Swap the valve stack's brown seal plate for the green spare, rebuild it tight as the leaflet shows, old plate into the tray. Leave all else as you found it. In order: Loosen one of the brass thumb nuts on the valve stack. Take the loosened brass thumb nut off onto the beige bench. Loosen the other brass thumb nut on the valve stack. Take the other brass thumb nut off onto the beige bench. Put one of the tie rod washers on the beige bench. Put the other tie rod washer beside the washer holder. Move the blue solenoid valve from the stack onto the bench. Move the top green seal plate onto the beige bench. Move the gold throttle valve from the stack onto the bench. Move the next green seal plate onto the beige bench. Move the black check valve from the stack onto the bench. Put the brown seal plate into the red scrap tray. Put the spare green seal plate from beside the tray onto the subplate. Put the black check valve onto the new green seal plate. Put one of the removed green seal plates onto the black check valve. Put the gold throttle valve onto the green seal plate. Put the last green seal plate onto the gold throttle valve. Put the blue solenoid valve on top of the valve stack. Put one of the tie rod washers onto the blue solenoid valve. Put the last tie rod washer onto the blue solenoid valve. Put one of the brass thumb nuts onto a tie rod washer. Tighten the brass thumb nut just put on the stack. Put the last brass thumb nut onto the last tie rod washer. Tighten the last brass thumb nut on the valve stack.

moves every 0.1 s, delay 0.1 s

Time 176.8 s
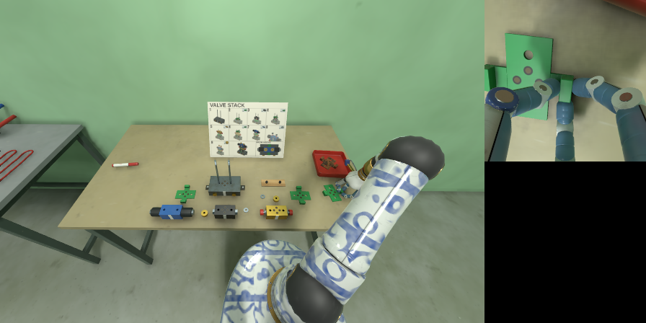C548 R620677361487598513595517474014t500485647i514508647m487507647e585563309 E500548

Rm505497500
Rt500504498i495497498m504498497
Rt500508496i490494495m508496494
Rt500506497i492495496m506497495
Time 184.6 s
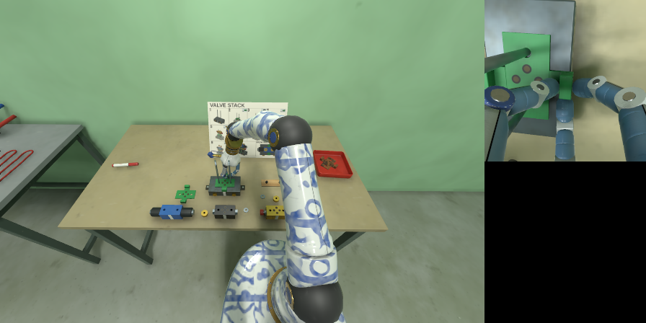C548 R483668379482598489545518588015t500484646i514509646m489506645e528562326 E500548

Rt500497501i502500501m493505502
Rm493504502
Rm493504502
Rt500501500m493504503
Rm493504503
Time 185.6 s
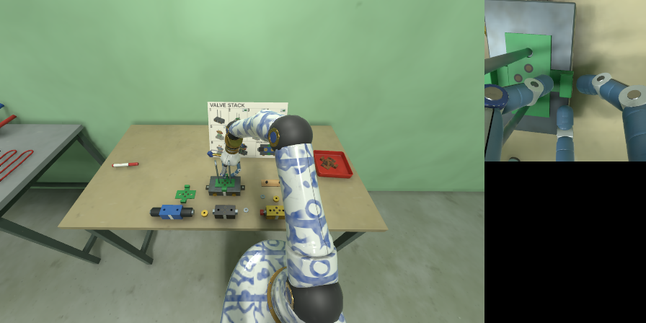C548 R483665379482598489545518588031t500478647i519511647m477513648e528562326 E500548

R500462499m504498499
R500457499
R500456500m504498499e505487488
R500456500m502499499
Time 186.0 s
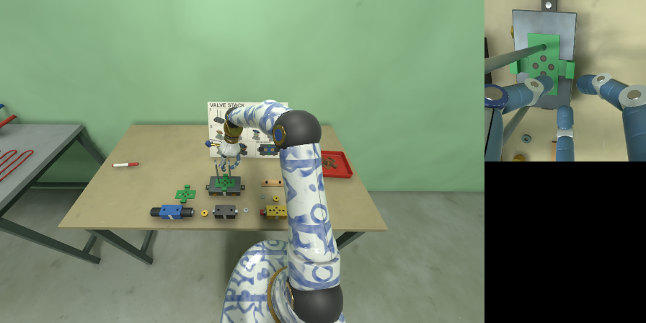C548 R483649379482598489545518588029t500478647i519511647m479512647e528556320 E500548

R500457500
R499457499
R500457499
R500456498499498499500
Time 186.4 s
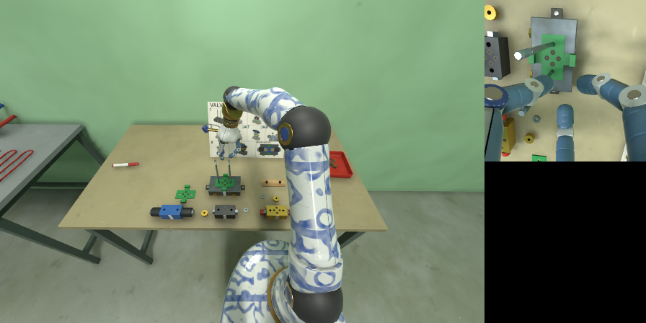C548 R483630379482598489545518588028t500478647i519511647m481511647e530551315 E500548

R500457494499497499500t500497500i503502500m498501500
R499467479499494498500t500492500i508504500m493504500
R500480463499492498500t500487500i512507500m489506500
R500498454499491498500t500483500i515509500m485508500
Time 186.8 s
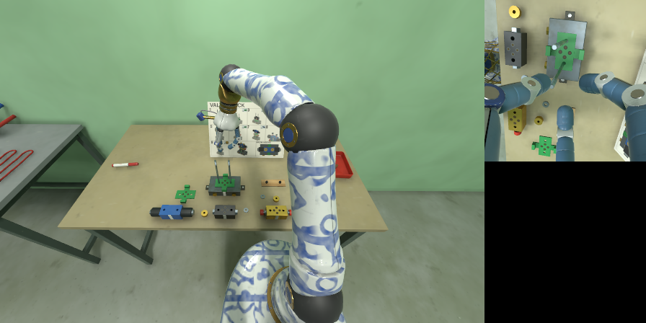C548 R483614373485598488539517590036t500473647i523513647m477513647e529546310 E500548

R500515454499490498500t500482500i516510500m484509500
R499528459499490497500t500482500i517510500m483510500
R499536464498490497500t500483500i515509500m484509500
R499541470498490498500
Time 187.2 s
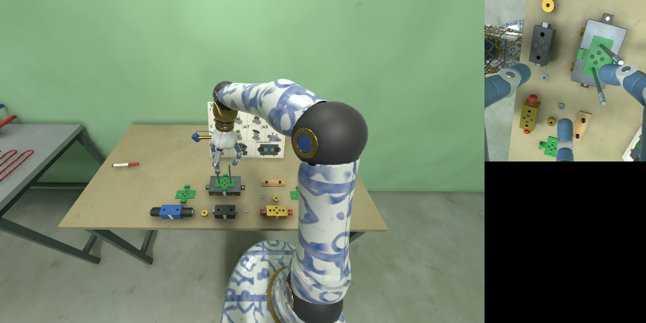C548 R483622354490598485527517595079t500452647i541524647m459523647e531538298 E500548

R500545475498490498500
R500548479498491498500
R500549483499491498500
R500548488499491498500e496512522
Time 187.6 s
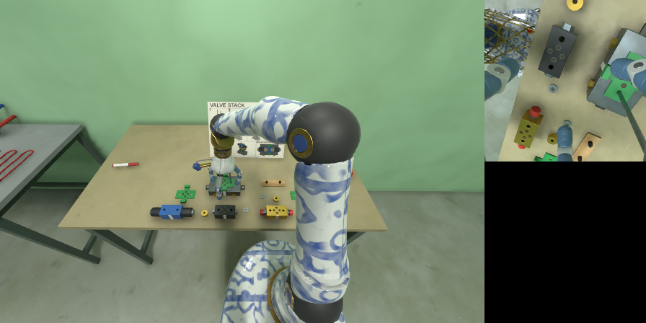C548 R483642344495598481513519597097t500443647i548528647m451528647e529539299 E500548

R500545491499491499500e495515524
R500534495499494499500
R499522497499496500500
R500510498500498500500
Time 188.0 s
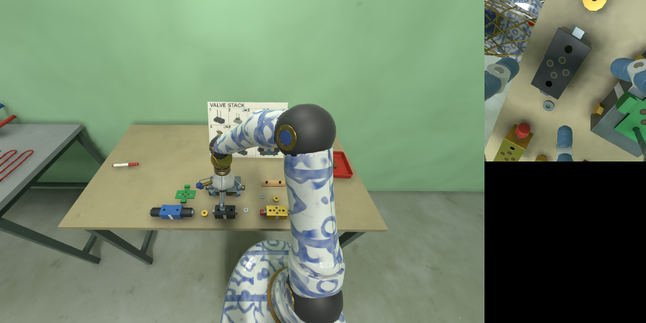C548 R483659340500598479503521598097t500443647i548528647m451528647e527545307 E500548

R501503500
hold
hold
R500506501
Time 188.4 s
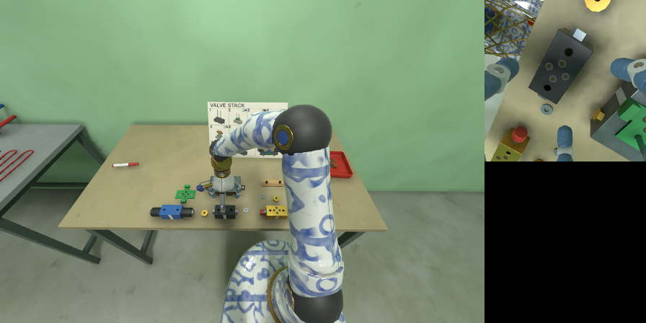C548 R483661340500598479502521598097t500443647i548528647m451528647e526546309 E500548

R500513501
R500518502
R500519501
R500519500
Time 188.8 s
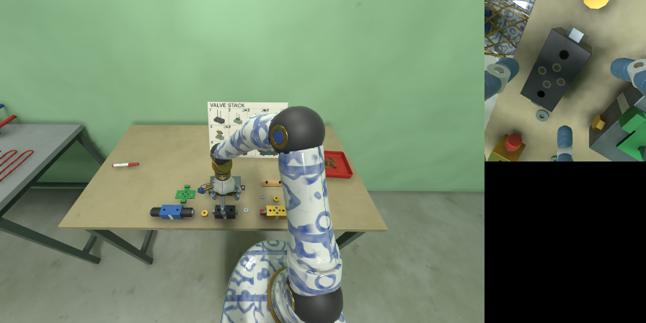C548 R483667340500598479502521598097t500443647i548528647m451528647e525548312 E500548

R500518500
R500514500
R500509500
R500504500
